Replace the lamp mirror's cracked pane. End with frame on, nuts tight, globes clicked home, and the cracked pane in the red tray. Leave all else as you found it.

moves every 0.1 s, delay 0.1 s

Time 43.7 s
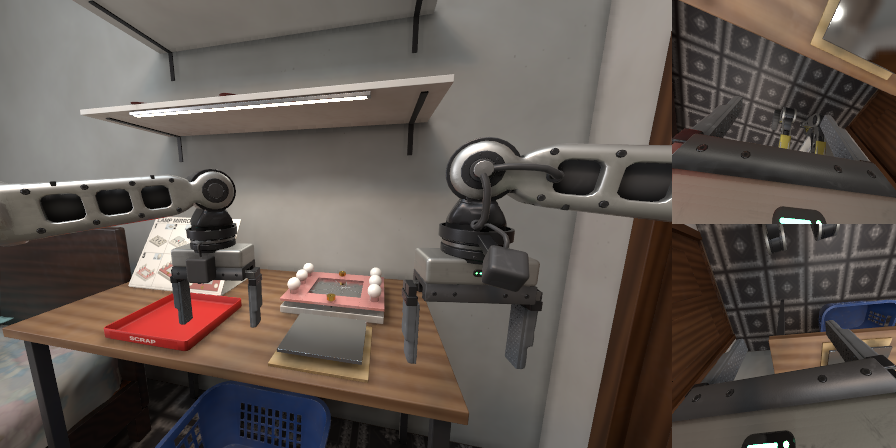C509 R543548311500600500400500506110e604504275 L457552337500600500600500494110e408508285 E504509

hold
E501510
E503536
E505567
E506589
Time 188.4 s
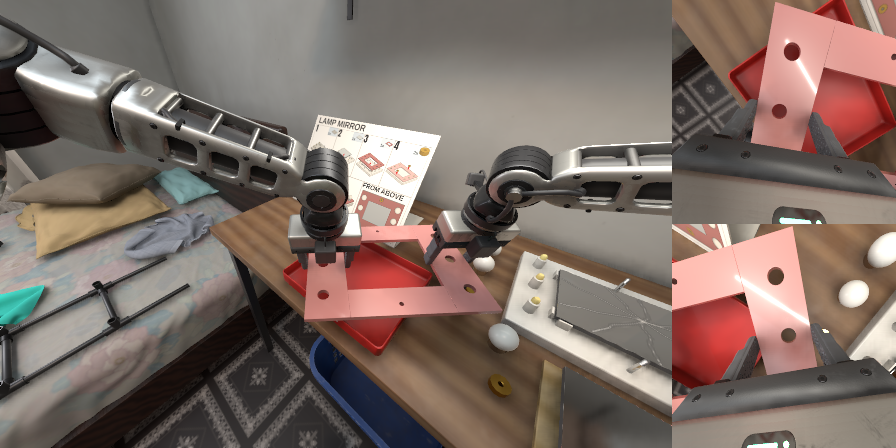C536 R562580335498596530600500506073e618511269 L501580332498596530600500505073e438500306 E506536

B500500579
B500500576
B500500573
B500500569
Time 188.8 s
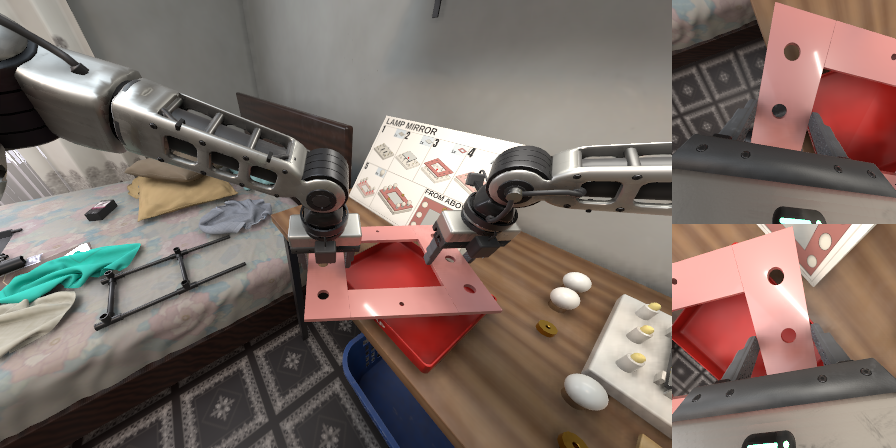C536 R562580335498596530600500506073e618511270 L501580332498596530600500505073e438500305 E506536

B500500563
B500500557
B500500552
B500500546
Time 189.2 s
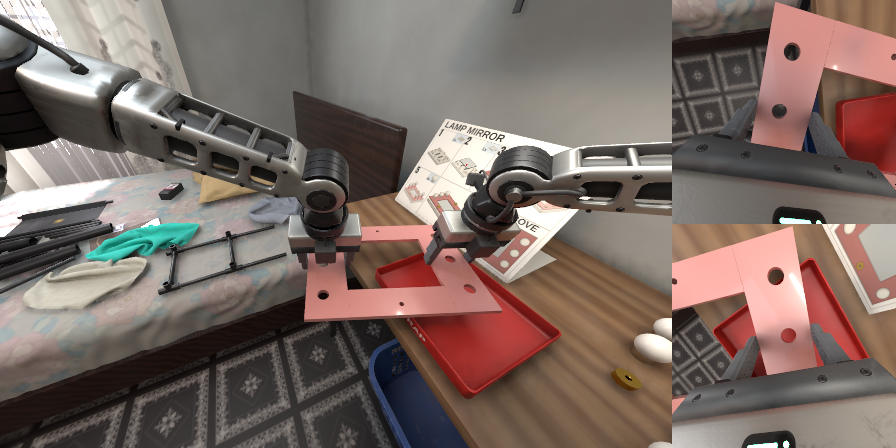C536 R562580335498596530600500506073e617511271 L501580332498596530600500505073e437500305 E506536

L501499499 B500500538
B500500531
R502499499 B500500524
L501498500 B500500516
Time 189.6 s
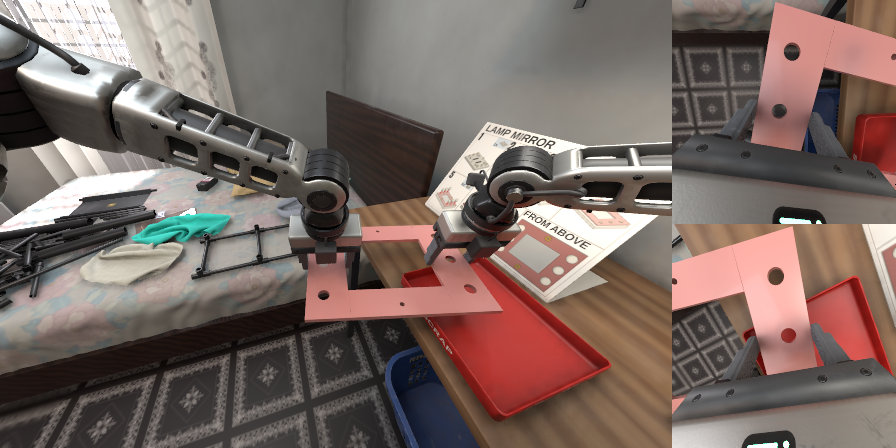C536 R562580335498596530600500506073e617511272 L501580332498595530600500505073e437500304 E506536

L501498500500500500500 B500500508
R501500500
hold
hold
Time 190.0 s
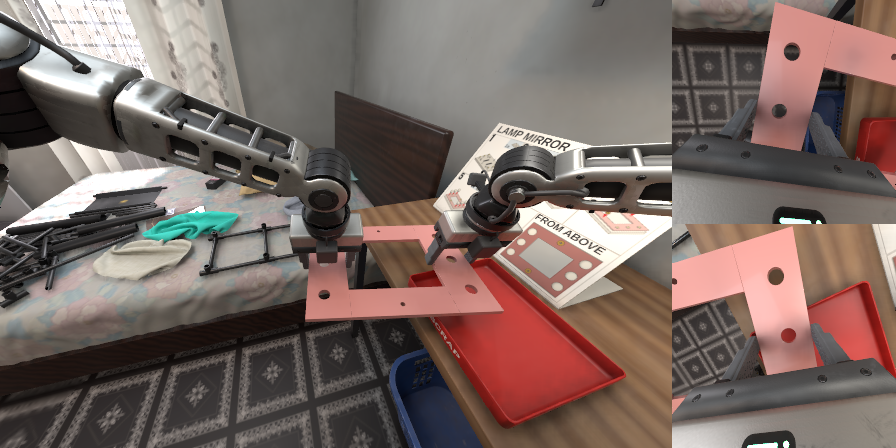C536 R563580335498596530600501505073e617511273 L501579332498595530600501505073e436500303 E506536

hold
R504499509500499500500 L504499507500499500500
R508499520500498500500 L508499516
R513500531500497500500 L513500526500497500500
R516500540500497500500 L517500532500497500500
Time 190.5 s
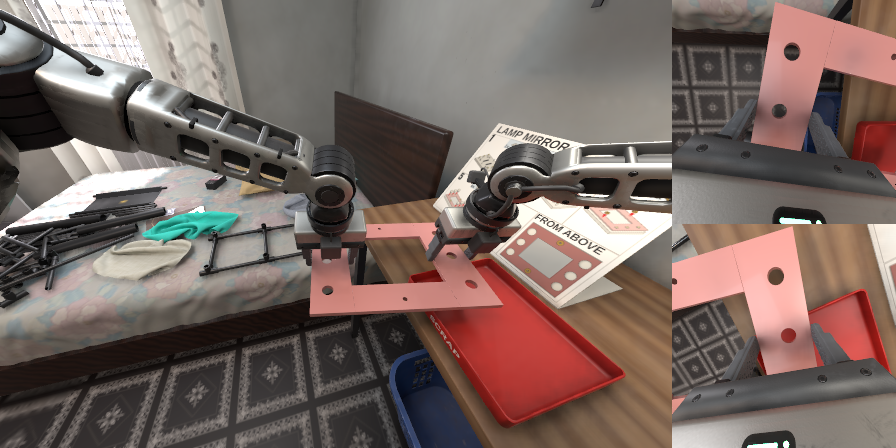C536 R564580339497596529600501507073e616512274 L503579335497596529600501506073e438501304 E506535

R518499545501496500500 L519500536500496500500
R519499546501496499500 L520500538501496499500e528511506
R519499546501496499500 L520500538501496499500
R519499546501496500500 L520499538501496500500
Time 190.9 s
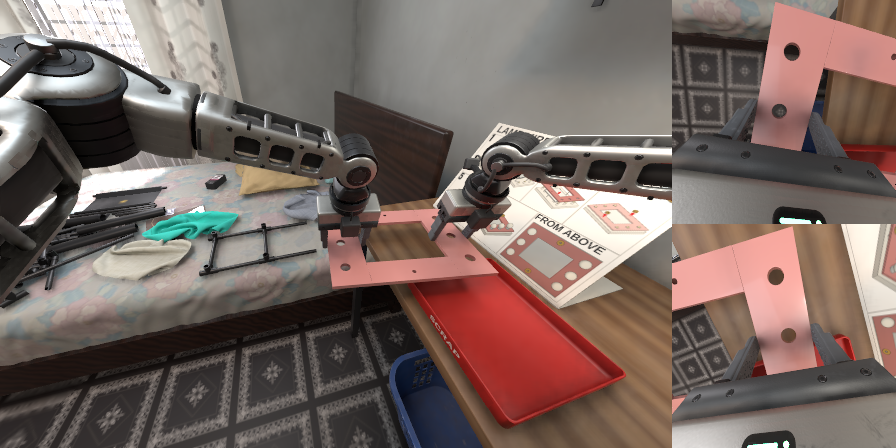C536 R572580357495596529599501512073e611515280 L510580350496596529599501512073e449506308 E506536

R518499545501496500500 L520500537501496500500
R517499543501497499500 L519501535501497500500
R513503535501497499500 L515504528501497499500
R509509525 L511510520501498500500
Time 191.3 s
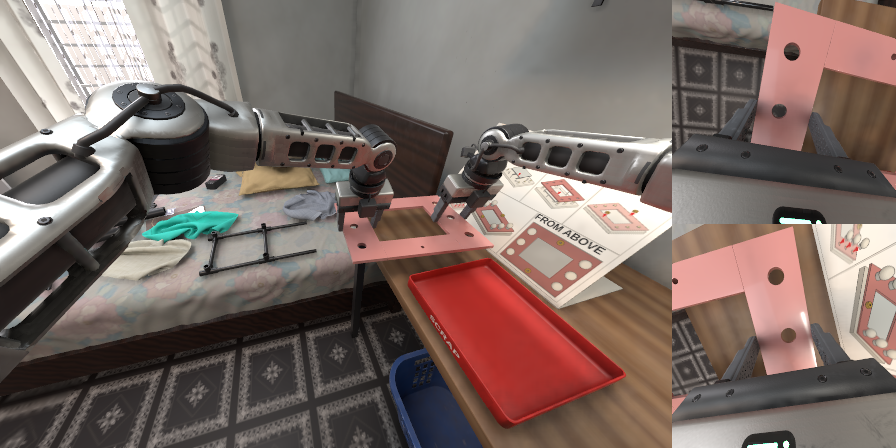C536 R580580377494596529598501518073e599522291 L519580366494596528599501517073e464515309 E506536

R505518514 L506518511
R501525506 L502525504
R500528501 L501528500
R500527500 L501527500500500500500e506513500
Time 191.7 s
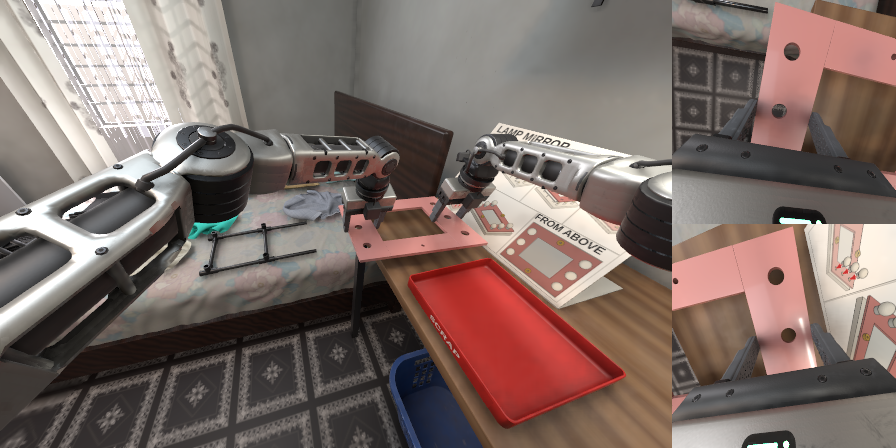C536 R582588383493595529598501520073e591529296 L522588371494596529598500519073e471523309 E506536

R500521500 L501520499
R499513500 L500512499
R499507500 L500507499
R499506500 L500505500
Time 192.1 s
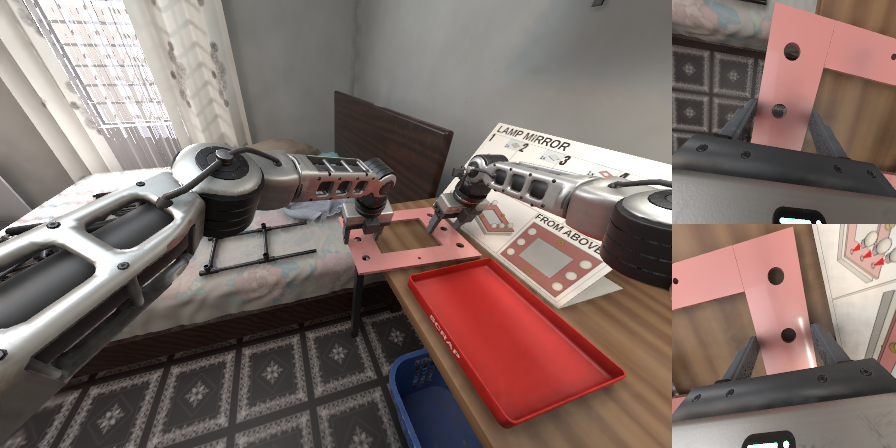C536 R582597383493595529598501520073e590534296 L522597371494596529598500519073e472528309 E506536

L500502500
hold
hold
R499502500499500500515 L500501499500500501514
hold
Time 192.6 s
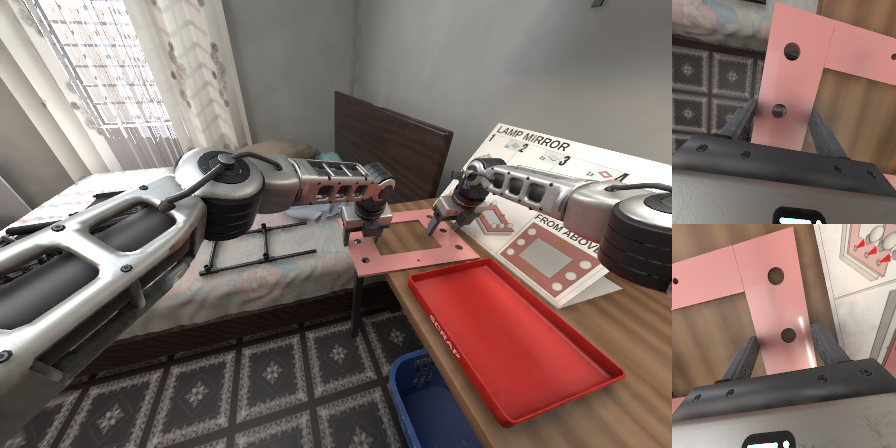C536 R582598384493595530598501520073e590534296 L522598372494595529598500519073e472528309 E506536

hold
hold
R501494500 L500494500
R501483500 L500482500
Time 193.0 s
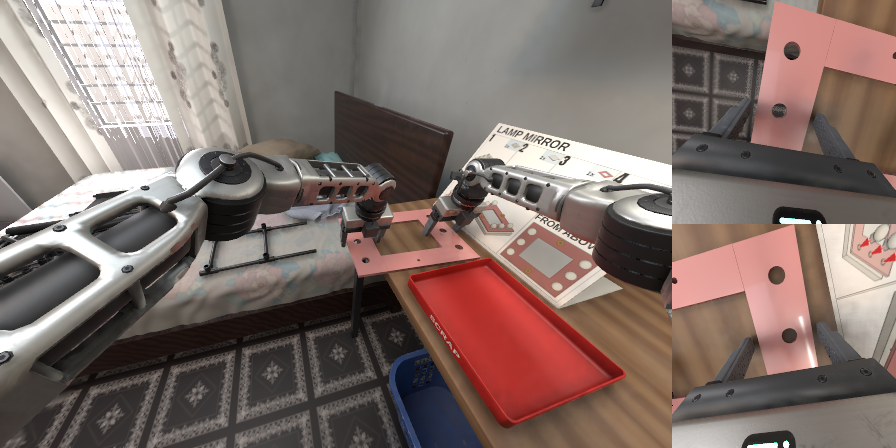C536 R582599384493595529598501520088e589535297 L522599371493595529598501519087e473529309 E506536

R500470499 L500469499
R500460498 L500461498
R500462490 L499463490e490473499
R498472477e532472481 L498473477e481471498
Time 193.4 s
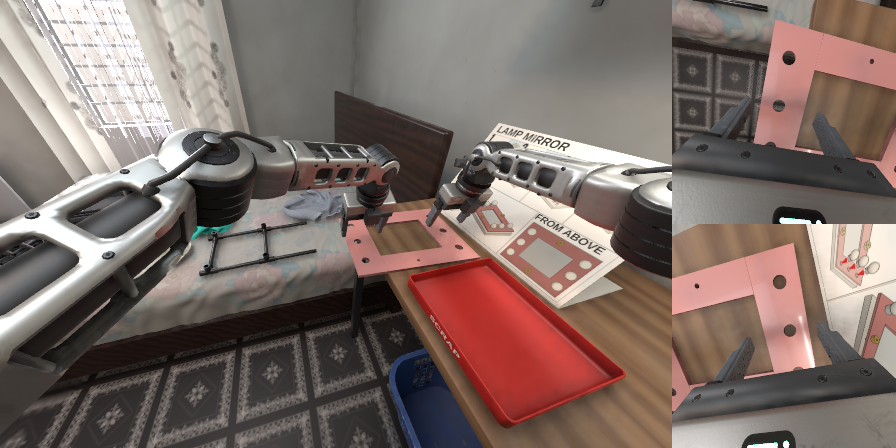C536 R582587383493595529598501520088e591529296 L522587371494595529598501519087e471522309 E506536

R498485464 L496484464e476471499
R496494455500500500500 L495493456e475475498
R495499451 L494499453e478477496
R495501451 L495501451e482480495
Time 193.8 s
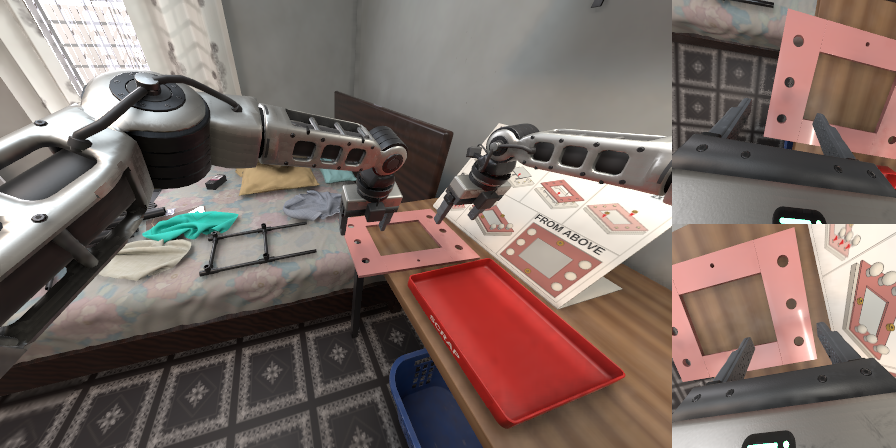C536 R581579370494595529598500520088e607519285 L521579357493595530598501519087e462510308 E506535

R495501451 L495501451e486483495
R495500451 L495501451e489485495
R495500457 L496501457e493487495
R496501467 L497500467e496489495
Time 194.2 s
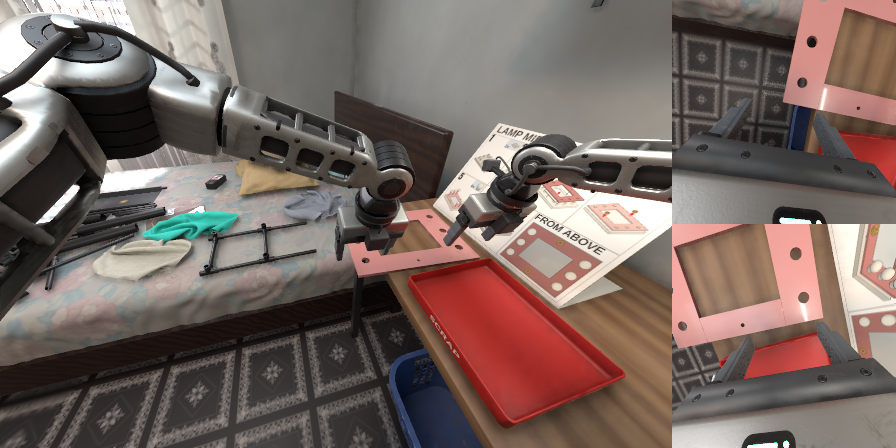C536 R579579348494595530598500520088e619515271 L518579336494595530598501519087e455502306 E506536

R498501480 L498501480
L499501491
R500500499
hold
